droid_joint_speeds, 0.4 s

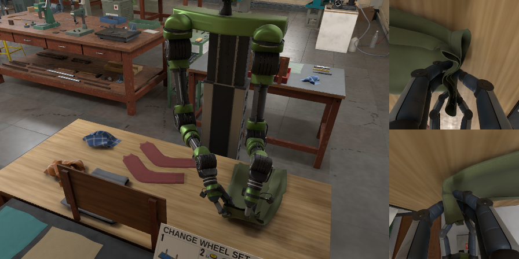R joints -39 20 76 -4 -42 -122, 553 238 852, 2 65 -76, -100 4 1, 0, tips 0 -9 146, 12 6 147, -12 7 148. L joints 14 7 104 12 -74 163, 557 320 870, -1 -1 -100, 100 -6 0, 0, tips 0 3 143, 12 -11 147, -12 -10 148. Torso joints 627. Base. Camera 1465 406 1832, -79 -30 -53, -37 93 3

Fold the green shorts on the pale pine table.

[0.16, 0.27, -0.43, 0.20, 0.16, -0.25, 1.00, 0.000, 0.000, 0.000, 0.000, 0.000, 0.000, 0.000, 0.000, 0.000, -0.10, 0.29, -0.40, -0.06, 0.13, 0.07, 1.00, 0.000, 0.000, 0.000, 0.000, 0.000, 0.000, 0.000, 0.000, 0.000, 0.000, 0.000, 0.000, 0.000]
